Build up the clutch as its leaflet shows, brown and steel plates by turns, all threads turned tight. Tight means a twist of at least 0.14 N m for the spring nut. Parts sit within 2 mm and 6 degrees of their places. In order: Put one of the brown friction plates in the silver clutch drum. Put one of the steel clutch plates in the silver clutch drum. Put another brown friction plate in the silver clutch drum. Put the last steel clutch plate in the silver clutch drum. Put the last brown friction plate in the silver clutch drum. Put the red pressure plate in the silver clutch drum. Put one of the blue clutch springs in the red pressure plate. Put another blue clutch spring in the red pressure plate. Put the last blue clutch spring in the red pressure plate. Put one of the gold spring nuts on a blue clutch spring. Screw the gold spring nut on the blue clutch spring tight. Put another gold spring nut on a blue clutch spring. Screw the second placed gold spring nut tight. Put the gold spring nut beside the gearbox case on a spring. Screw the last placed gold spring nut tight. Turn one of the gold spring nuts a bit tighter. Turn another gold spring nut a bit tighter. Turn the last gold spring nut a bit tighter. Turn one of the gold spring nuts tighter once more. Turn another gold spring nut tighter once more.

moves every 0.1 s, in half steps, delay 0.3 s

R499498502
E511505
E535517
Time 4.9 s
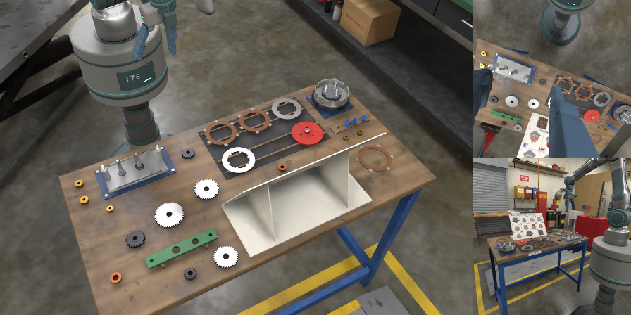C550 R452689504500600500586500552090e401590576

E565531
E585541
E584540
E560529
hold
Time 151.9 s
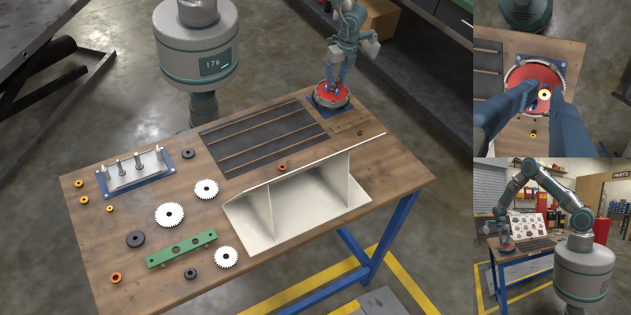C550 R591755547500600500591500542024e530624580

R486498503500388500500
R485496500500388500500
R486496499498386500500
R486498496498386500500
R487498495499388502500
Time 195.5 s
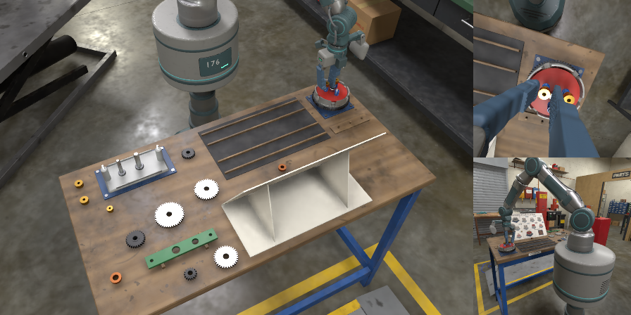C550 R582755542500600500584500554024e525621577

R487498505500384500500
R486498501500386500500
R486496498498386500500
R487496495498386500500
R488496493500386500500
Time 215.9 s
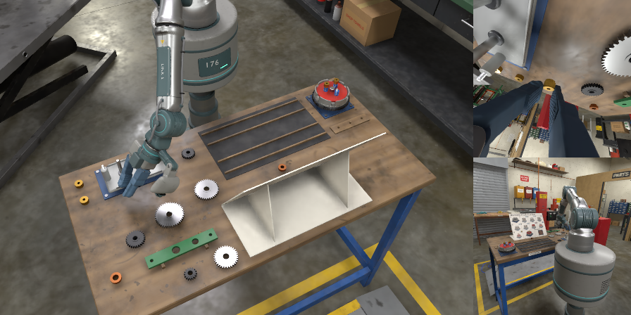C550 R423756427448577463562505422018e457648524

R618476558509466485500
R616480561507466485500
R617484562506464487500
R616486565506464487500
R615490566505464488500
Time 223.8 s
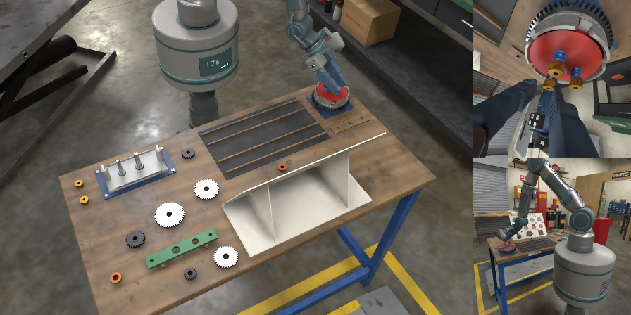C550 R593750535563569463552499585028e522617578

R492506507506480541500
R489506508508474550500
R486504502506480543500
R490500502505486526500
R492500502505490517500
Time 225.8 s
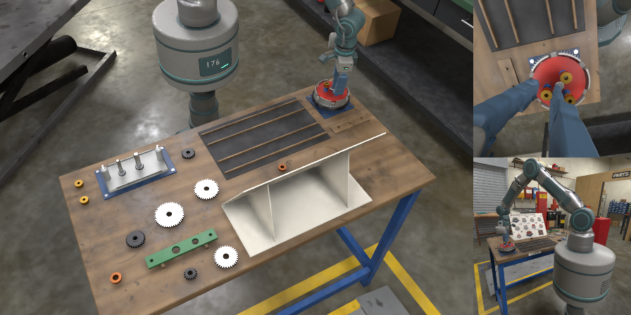C550 R588754538501600500503500600025e527624575

hold
hold
hold
R500498500500528500500
R502498498500566500500
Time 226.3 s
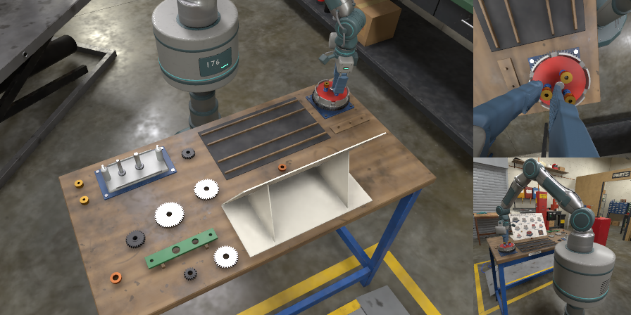C550 R588754538500600500503500600018e528625575

R504498498500588500500
R503498497499592498500
R503498496499594498500
R502498496500594500500
R501498496500592500500
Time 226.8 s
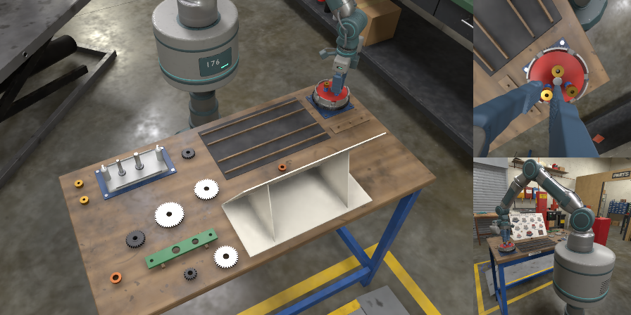C550 R589754537500600501551500586018e528625575

R501498496498592499500
R500498496498566499500
hold
R498498500500504500500
hold
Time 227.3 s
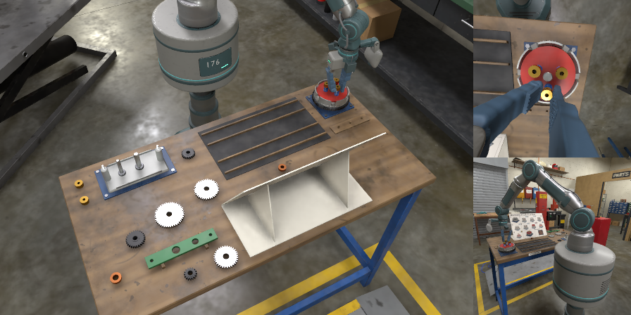C550 R590754536500600500598500518018e529626574

R498498502500500498510
R498498502500500498506
R498498502500500500500
hold
hold
R498496504500466500500
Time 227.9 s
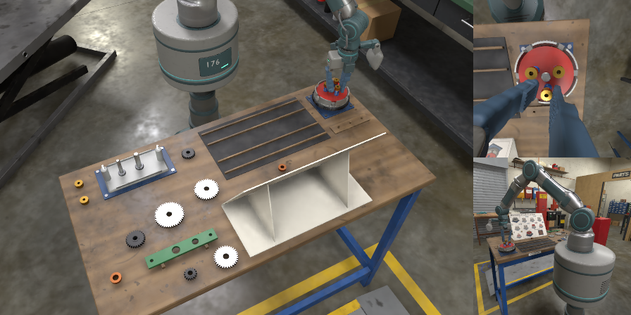C550 R590754536501600500599499513028e529626574

R499496508500422500500
R497496512498396500500
R493498510498390499500
R490496508500390500500
R487496507500390500500
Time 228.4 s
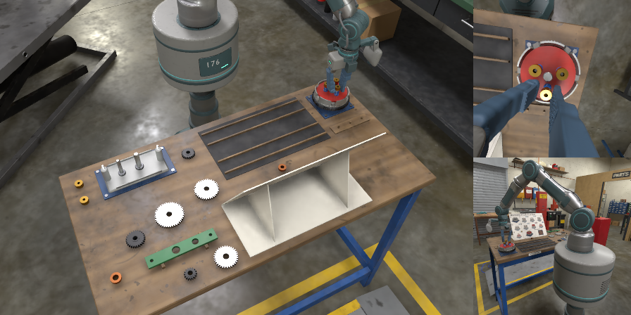C550 R590754536501600500592499540024e529626574

R487498506500388500500
R486498503498388501500
R486498498498390500500
R486496497500390502500
R487496494499390502500
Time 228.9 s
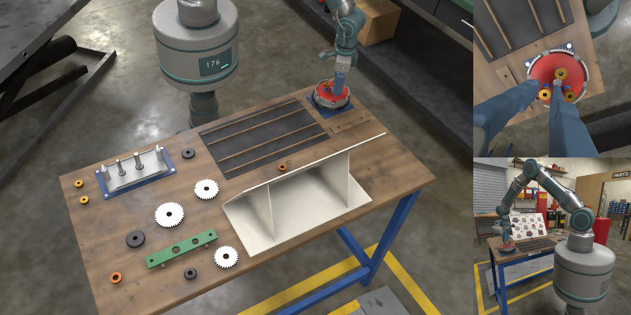C550 R588754538501600500512500599024e528624575

R490498494498390499500
R491498492498390499500
R493496490498390501500
R495496489498390501500
R498498490498390500500
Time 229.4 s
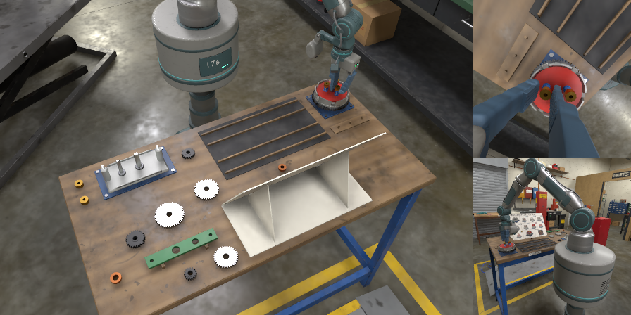C550 R586754537501600500420501560024e526624575

R502498492498390500500
R505498493500390500476
R504496495500422500500
R501496498498468499500
hold
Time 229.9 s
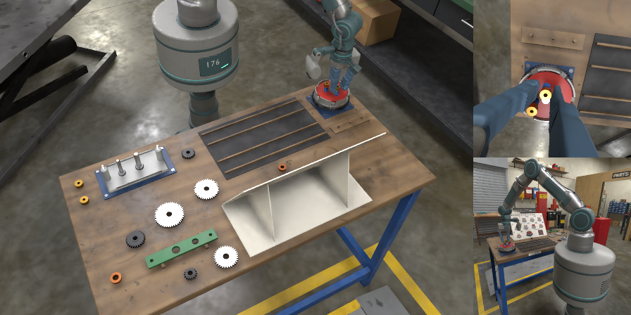C550 R585754534501600500408501461024e526624573

R497496503500502500500
R496496504500534500500
R496498507501578499500
R495498509501604498500
R497498510503612499500
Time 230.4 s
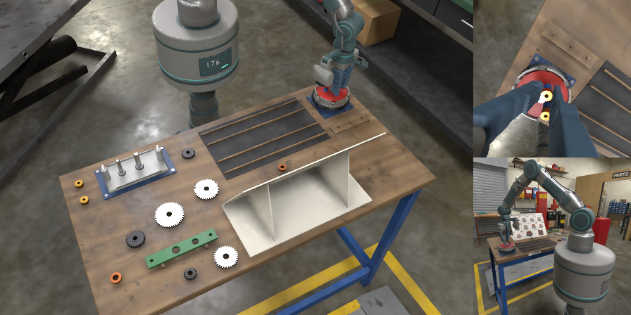C550 R586754534500600500427500431018e527625573

R499498510502612499500
R501498510502610498500
R504498510502610498500
R505498509501612497500
R507498507502612499500
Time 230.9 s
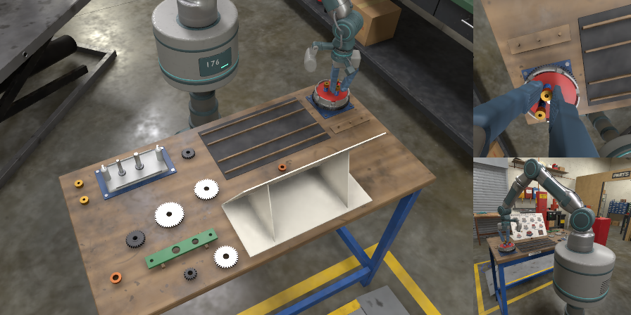C550 R586754535500600500401500515018e527624574

R508498506501612499500
R509498504501610498500
R508498501501610498500
R508498499501612496500
R508498498500612496500
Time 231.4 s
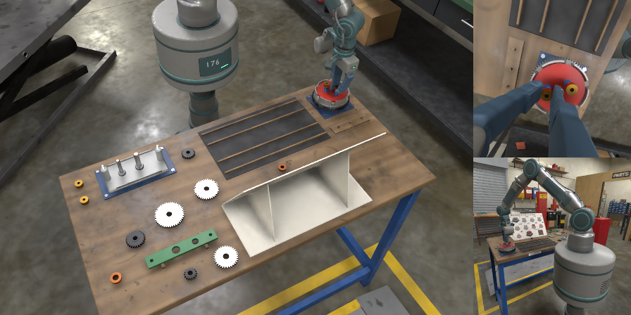C550 R587754537499600500464500593018e528625575

R507498496499610498500
R506498495499610498500
R504498492500612497500
R502498491500610497500
R501498494500578500500
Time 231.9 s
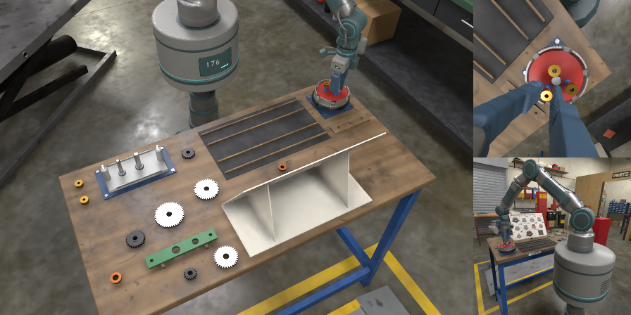C550 R589754537500600500562500578018e528626575

R499498498500532500500
hold
hold
R498498500498500498510
R498498500498500498506
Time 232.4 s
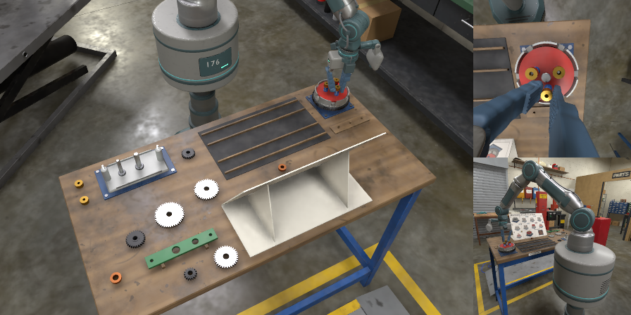C550 R590754536500600500599500513018e529627574

R498498500500500500500
hold
R498496502500486500500
R499496508500444500500
R498496512500406500500
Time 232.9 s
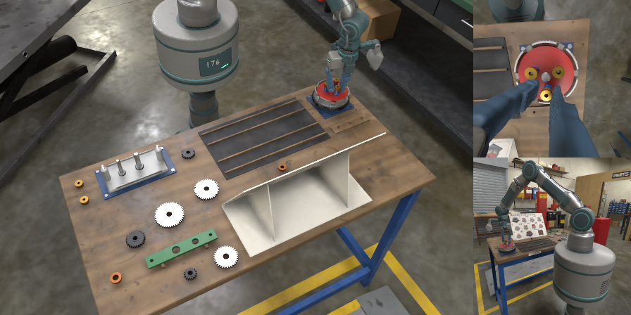C550 R590754536500600500599500512024e529627574

R494496511498392499500
R491496509498390499500
R489496506500388500500
R486498505500388500500
R486498504500390500500
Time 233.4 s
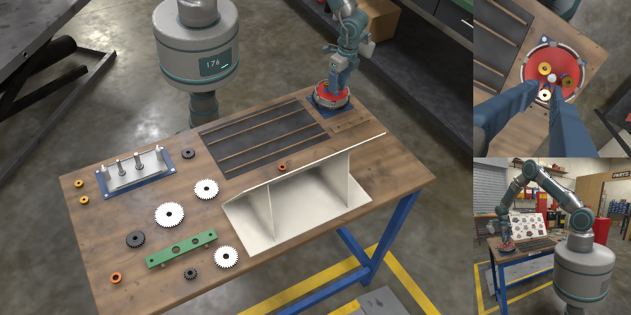C550 R590754537501600499568500573024e529626575

R486498501500390500500
R486496498498390502500
R487498495498390502500
R490498493500390500500
R490496493500390500500
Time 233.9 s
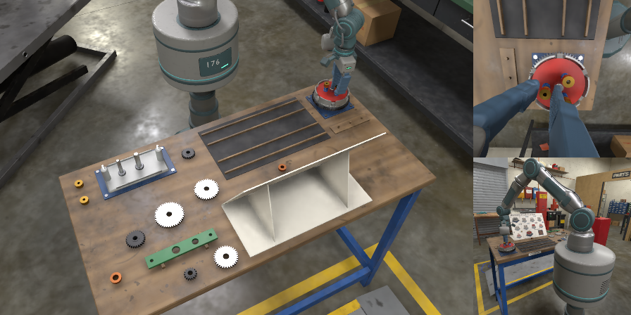C550 R587754538501600500470500595024e527624575

R492496491499390501500
R494496490498390501500
R496498489500390500500
R499498490500390500500
R503498492498388500500
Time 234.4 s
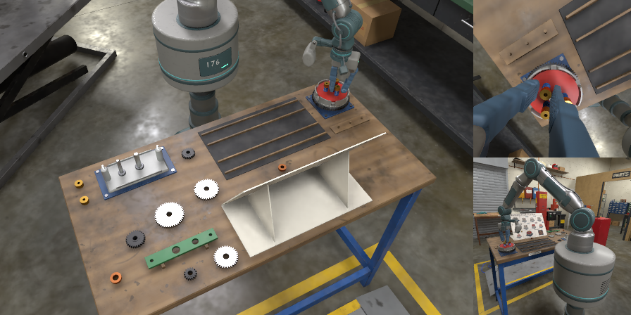C550 R585754536500600500403500522024e526624574

R506496495498402499476
R503496499498446499500
R500496500498484499500
hold
R499496501501514499500
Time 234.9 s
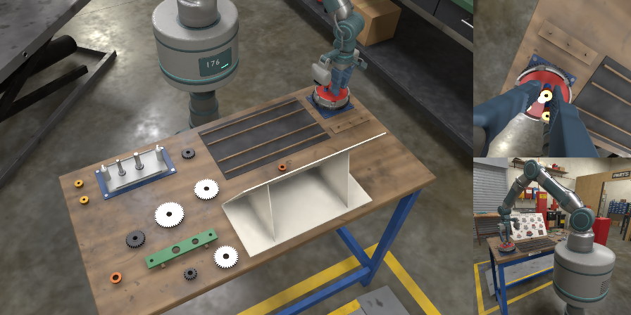C550 R586754534500600500426500433019e527625573

R497498506501556499500
R496498507501596498500
R496498509501610498500
R498498510501612498500
R500498510502612498500
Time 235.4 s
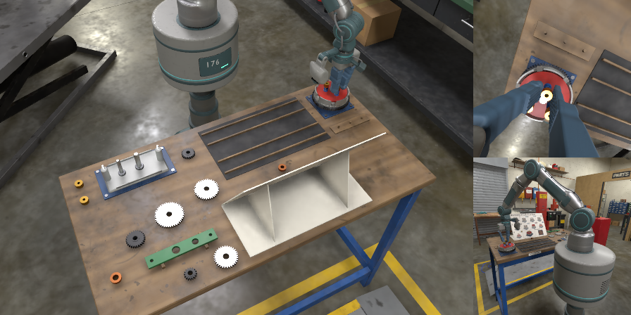C550 R586754534500600500411500454018e527625573

R502498510502612498500
R504498507501612498500
R505498506501612497500
R507498505502612499500
R507498504501612498500
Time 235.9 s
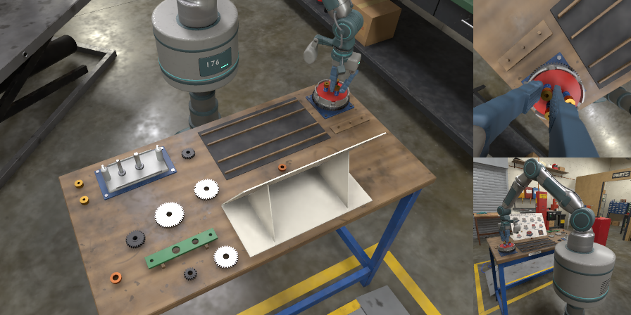C550 R586754536500600500416500554018e527624574

R508498502501612498500
R508498500501612498500
R508498498500612498500
R508498497500612498500
R507498495499612498500
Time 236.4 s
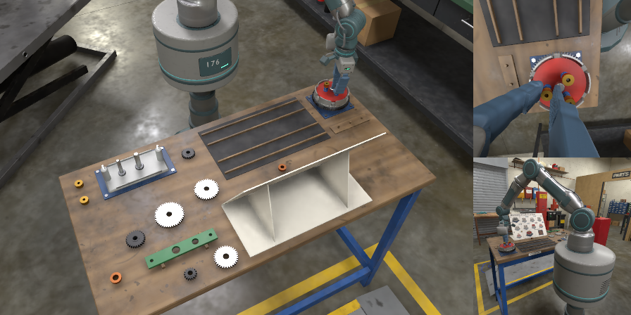C550 R588754538499600500504500600018e528625575

R506498494501612497500
R503498492500612497500
R502498494498598499500
R500498496498556499500
hold
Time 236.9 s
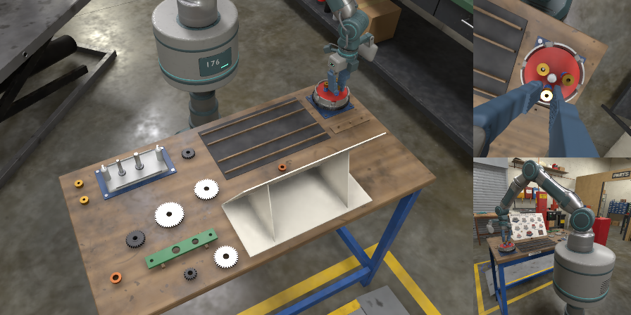C550 R590754536500600501589500546018e529626574

R498498500500504498500
hold
hold
R498498500500500500510
R498498500500500500506
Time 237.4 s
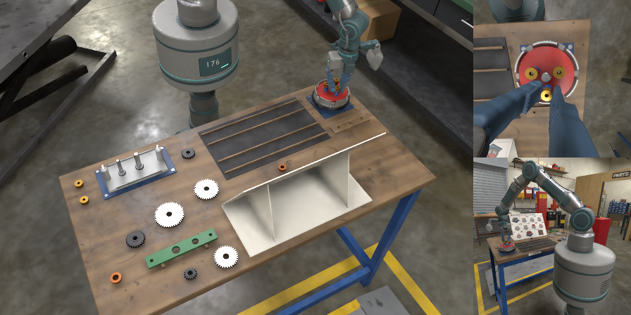C550 R590754536500600500599500513018e529627574

hold
hold
R498496502498486500500
R499496508498444500500
R498496512500408500500
R494496511500392500500
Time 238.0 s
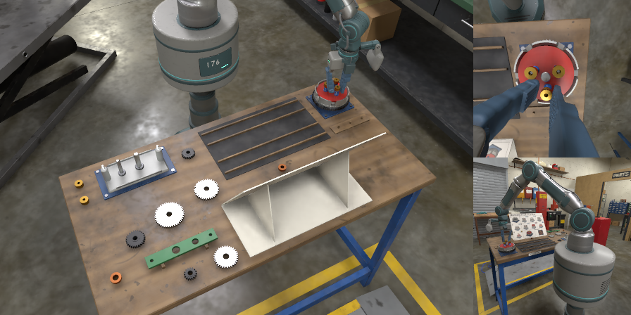C550 R590755535500600500599500513024e529627574

R491496509500390500500
R489496506500390500500
R489496506500388500500
R486498504500388500500
R484498502500390500500
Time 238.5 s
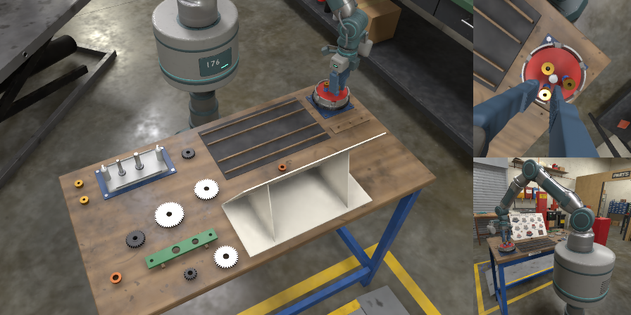C550 R590754538500600500560500580024e529626575

R486498498498390500500
R487498495498390500500
R487498494499390502500
R489496492499390502500
R493496490500390500500
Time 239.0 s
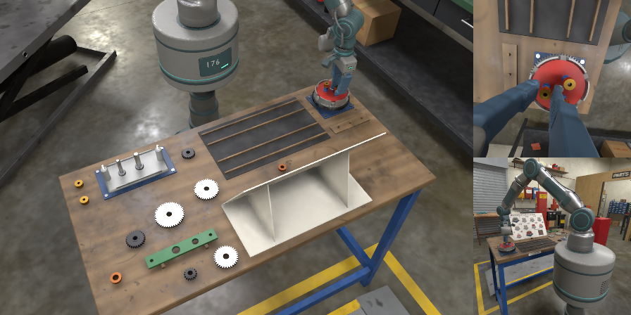C550 R587754538501600500460500592024e527624575

R494496490500390500500
R497498491498390501500
R499498492498390500500
R505496492498390500500
R506496494498402499476
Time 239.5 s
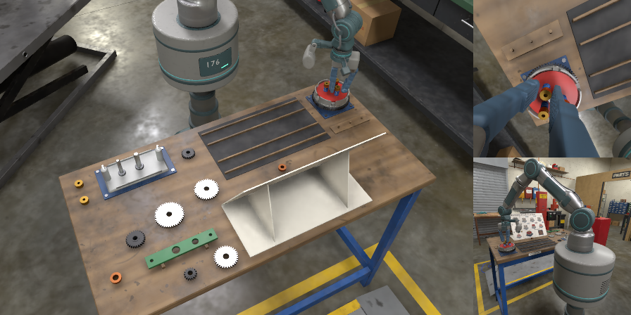C550 R585754536501600501401500512024e526624574

R501498498500444500500
hold
R499498501
R497498503500514497500
R497498506500556497500
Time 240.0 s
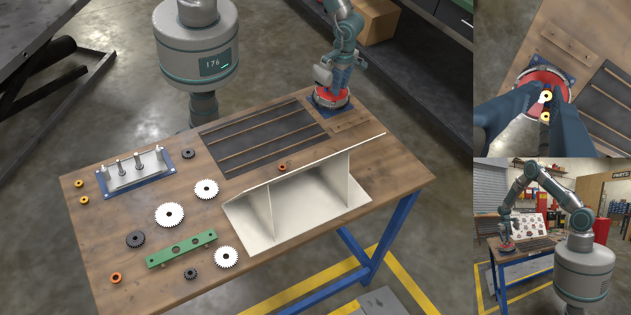C550 R586754534500600500427500432018e527625573

R496498507501594498500
R496498509503608499500
R498498510503612499500
R500498510502612498500
R502498510502612498500
